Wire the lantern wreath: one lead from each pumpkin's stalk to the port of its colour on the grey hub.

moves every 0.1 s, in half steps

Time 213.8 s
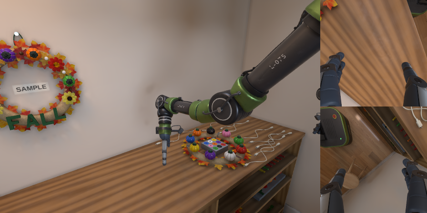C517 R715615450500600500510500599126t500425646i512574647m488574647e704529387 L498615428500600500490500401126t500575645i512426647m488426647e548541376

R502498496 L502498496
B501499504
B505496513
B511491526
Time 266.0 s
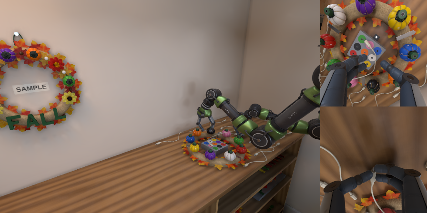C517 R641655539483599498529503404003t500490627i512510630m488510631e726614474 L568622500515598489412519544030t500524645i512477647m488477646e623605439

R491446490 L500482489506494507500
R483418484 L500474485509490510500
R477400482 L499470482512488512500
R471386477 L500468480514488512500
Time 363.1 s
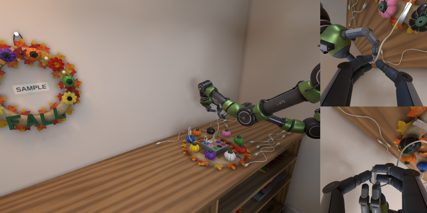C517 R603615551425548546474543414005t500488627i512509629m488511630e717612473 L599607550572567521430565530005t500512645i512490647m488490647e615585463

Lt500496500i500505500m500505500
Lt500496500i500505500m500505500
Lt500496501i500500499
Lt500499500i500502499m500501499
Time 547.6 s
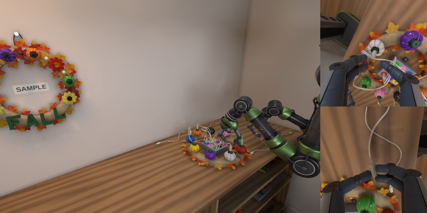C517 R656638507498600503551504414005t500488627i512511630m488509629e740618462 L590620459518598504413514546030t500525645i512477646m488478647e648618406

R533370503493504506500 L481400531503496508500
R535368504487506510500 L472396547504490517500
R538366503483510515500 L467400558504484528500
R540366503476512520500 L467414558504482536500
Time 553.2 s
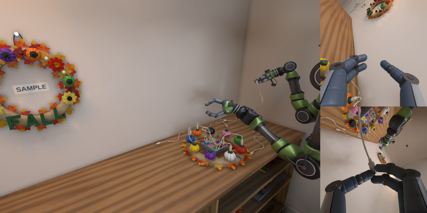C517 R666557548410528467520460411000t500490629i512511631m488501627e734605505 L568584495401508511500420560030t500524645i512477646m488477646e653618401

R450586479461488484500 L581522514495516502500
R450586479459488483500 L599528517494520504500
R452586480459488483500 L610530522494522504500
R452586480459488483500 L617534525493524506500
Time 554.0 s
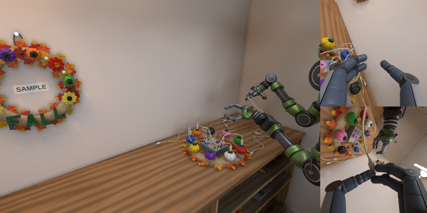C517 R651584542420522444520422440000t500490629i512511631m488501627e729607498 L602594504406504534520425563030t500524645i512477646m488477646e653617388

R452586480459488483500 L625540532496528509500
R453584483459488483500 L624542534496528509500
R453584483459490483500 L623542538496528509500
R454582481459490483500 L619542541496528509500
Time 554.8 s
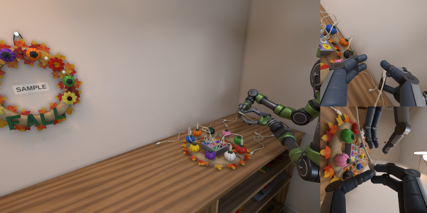C517 R636610536431507428509402481000t500490629i512511631m488501627e722605500 L638608519419497559543430556030t500524645i512477646m488477646e650617393

R475546487478494491500 L543530548
hold
hold
L504500502
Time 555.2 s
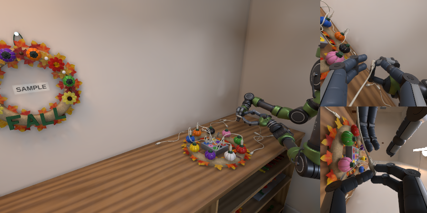C517 R634614535433504426507401489000t500490629i512511631m488501627e719603502 L642611524421496561546430555030t500524645i512477646m488477646e651618398

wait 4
R500498500
R500498500
hold
R500500500
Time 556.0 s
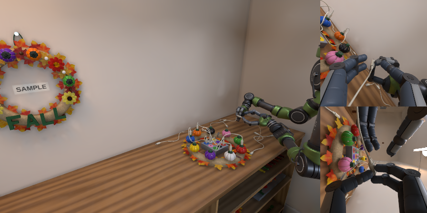C517 R634614535433504426507401488000t500490629i512511631m488501627e719603502 L642611524421496561546430555030t500524645i512477646m488477646e652618398

hold
hold
hold
L500524526505490509500t500496500i500504500m500504500
Rt500507497i500486490 L501544550511480515500t500497499i500502499m500503499
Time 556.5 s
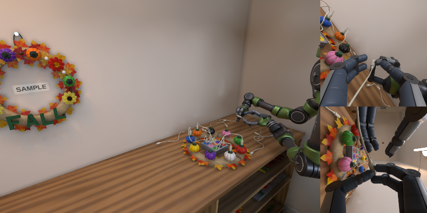C517 R634614535432504426507401488000t500490629i512511631m488501627e719603502 L642612526420494559546430555027t500522645i512479646m488479646e652618399

L499546554511478515500t500488496i500509497m500509497
L498528540509484510500t500497499i500503499m500503499
L498512521504490506500t500489496i500509498m500508498
Lt500501501i500499501m500499501
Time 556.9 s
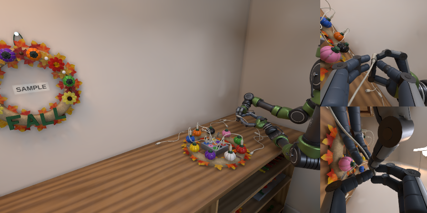C517 R634615536432504426507401488000t500490629i512510630m488501627e719603502 L641617532415487551545431556011t500513642i512485644m488485644e656617413

Lt500493498i500505499m500505499
Lt500507503i500495502m500495502
hold
hold
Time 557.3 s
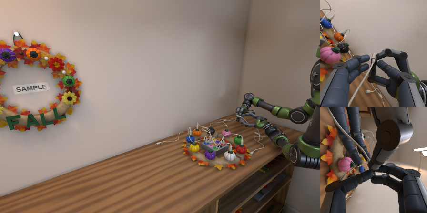C517 R634614535433504426507401488000t500490629i512510630m488501627e719603502 L641617532415486551545431557019t500518645i512482646m488482646e656617414

hold
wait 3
L501500498501500498500t500496500i500504500m500504500
hold
Lt500496500i500504500m500505500
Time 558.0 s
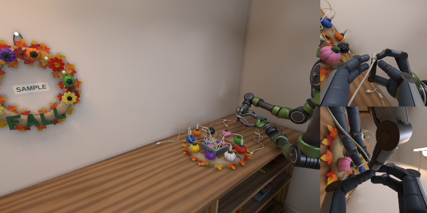C517 R634614535433504426507401488000t500490630i512510630m488501627e719603502 L641617532415487551545431557018t500518645i512483646m488483646e656617414

Lt500496500i500504500m500505500
Lt500496500i500504500m500505500
Lt500496500i500504500m500505500
Lt500496500i500505500m500505500
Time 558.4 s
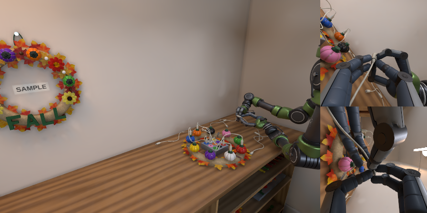C517 R634614535433504426507401488000t500490630i512510630m488501627e719603502 L641617532415487551544430556008t500513645i512487646m488488646e656617414

Lt500496500i500504500m500505500
Lt500496500i500505500m500505500
Rt500508495i500487492 Lt500498500i500499500m500505500
Lt500501500i500499500m500505500
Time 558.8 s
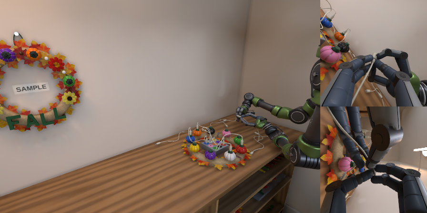C517 R634614535432504426507401488000t500490630i512510630m488501627e719603502 L641617532415487551544430556000t500509646i512490647m488494647e656617414

Lm500505500
Lt500494498i500506498m500503498
hold
hold
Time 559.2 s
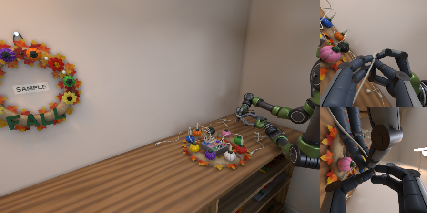C517 R634614535433504426507401488000t500490629i512510630m488501627e719603502 L641617532415487551544430556000t500508645i512491646m488498646e656617414

L499498497502500501500t500495498m500502499
Lt500494497i500506498
Lm500503499
L499498497t500493497i500507497m500504498
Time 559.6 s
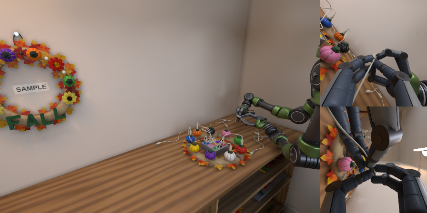C517 R634614535432504426507401488000t500490629i512510630m488501627e719603502 L641617532415486551544430556000t500507645i512491647m488498646e656617414

Lt500492497i500508497
Lm500505498
Lt500491496i500509497m500505498
Lt500490495i500510496m500506497
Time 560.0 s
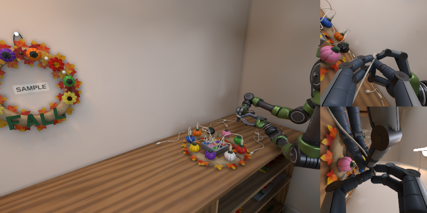C517 R634614535432504426507401488000t500490629i512510630m488501627e719603502 L641617532415486551544430556000t500507645i512491647m488499645e656617414

Lt500489495m500507497
Lt500489494i500511495
Lt500488494i500512495m500508496
Lt500490495i500510496m500506497
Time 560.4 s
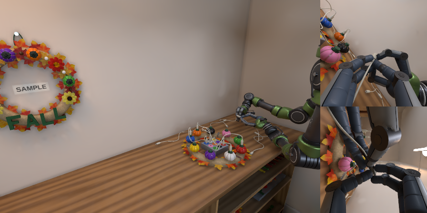C517 R634614535432504426507401488000t500490630i512510630m488501627e719603502 L641617532415486551544430556000t500506644i512491647m488499645e656617414

hold
hold
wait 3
Lt500493497i500509497m500503498
Lt500501499i500502498m500495500
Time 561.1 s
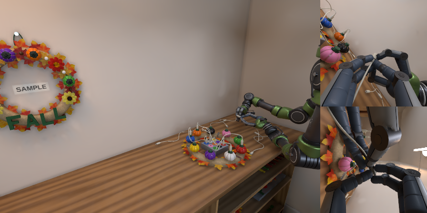C517 R634614536432504426507401488000t500490630i512510630m488501627e719603502 L641617532415486551544430556000t500506644i512491647m488499645e656617414

L501500498499500502500t500509501i500495499m500487501
Lt500511502i500493500m500486502
Lt500511502i500492501
Lt500505501i500496501
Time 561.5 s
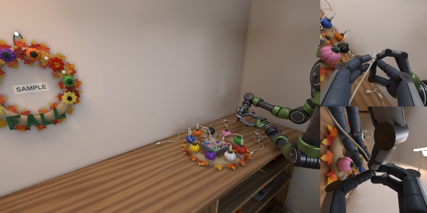C517 R634614535433504426507401488000t500490630i512510630m488501627e719603502 L641617532415486551545431556015t500517646i512485647m488485647e656617414

Rt500509494i500487493 Lm500498500
Lt500499500
hold
hold
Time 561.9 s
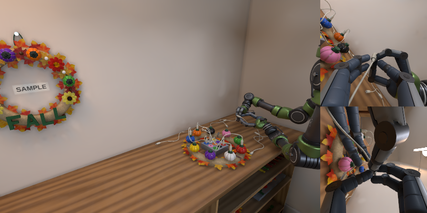C517 R634614535433504426507401488000t500490629i512510631m488501627e719603502 L641617532415486551545431556016t500517646i512484647m488484647e656617414

L501498498499500497500t500494500i500506500m500505500
L503498499
Lt500494500i500506500m500505500
Lt500494500i500506500m500505500
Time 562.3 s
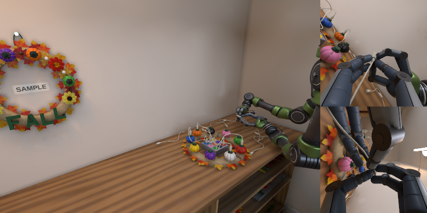C517 R634614535433504426507401488000t500490629i512510631m488501627e719603502 L641617532415487551544431557006t500512646i512489647m488489647e656617414

Lt500494500i500503500m500505500
Lt500494500i500501499m500505500
Lt500499500m500506500
Lt500500499m500506500
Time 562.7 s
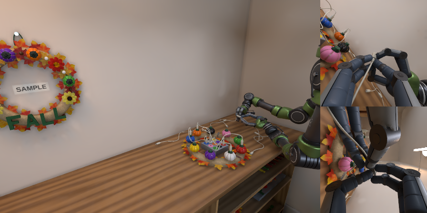C517 R634614535433504426507401488000t500490629i512510631m488501627e719603502 L642617532415487551544430557000t500508646i512489647m488495647e656617414

Lm500506500
Lt500488495i500509497m500506497
Lt500478489i500516493m500512492
Lt500477488i500517492m500513491
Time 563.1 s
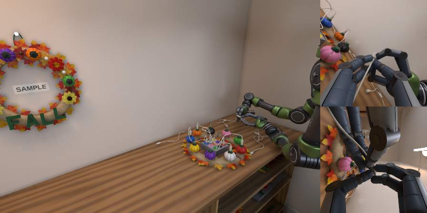C517 R634614535433504426507401488000t500490629i512510631m488501627e719603502 L642617532415487551544430557000t500504645i512490647m488499645e656617414

Lt500486493i500512495m500508495
Lt500488494i500510496m500505497
hold
Lm500506497
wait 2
L499500497502500501500t500490495i500509496m500505497
Lt500499498i500503498m500497499
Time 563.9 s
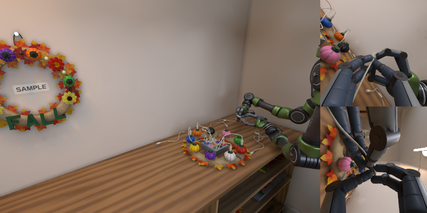C517 R634614535432504426507401488000t500490629i512510631m488501627e719603502 L642617532415487551544430556000t500504645i512490647m488498645e656617414

L499502497t500509500i500497499m500489501
L498504499t500512501i500494500m500487502
Lt500512501i500494500
Lt500507501m500494501
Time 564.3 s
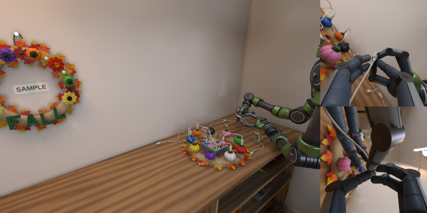C517 R634614535432504426507401488000t500490629i512510631m488501627e719603502 L641618532415487551544430556014t500517645i512485646m488486647e656617414

Lt500502500m500497500
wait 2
L501496498t500495500i500504500m500505500
hold
Lt500495500i500504500m500505500
